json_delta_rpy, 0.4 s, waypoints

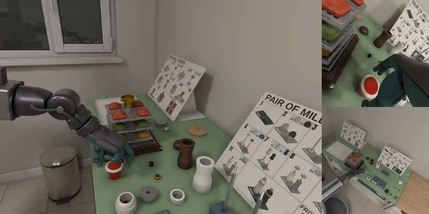R 677 111 53, 0 0 -100, 100 6 0, 70, tips 15 5 122, 24 90 123, 6 90 123, -9 32 79, -18 32 70. Base. Camera 780 -378 452, 6 92 -40, 100 -5 4

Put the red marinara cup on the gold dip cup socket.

{"arm": {"position": {"x": 0.3, "y": -0.1, "z": -10.0}, "rotation": {"roll": 0.0, "pitch": -0.1, "yaw": -0.1}, "thumb": {"thumb_x": 0.1, "thumb_y": -0.7, "thumb_z": 0.0}, "index": {"index_x": 0.0, "index_y": 0.2, "index_z": 0.3}, "middle": {"middle_x": 0.0, "middle_y": 0.2, "middle_z": 0.0}, "ring": {"ring_x": 0.0, "ring_y": -0.2, "ring_z": -0.6}, "little": {"little_x": 0.2, "little_y": 0.2, "little_z": 0.7}}, "base": {"forward": 0.0, "left": -0.1, "turn_left": 0.0}}
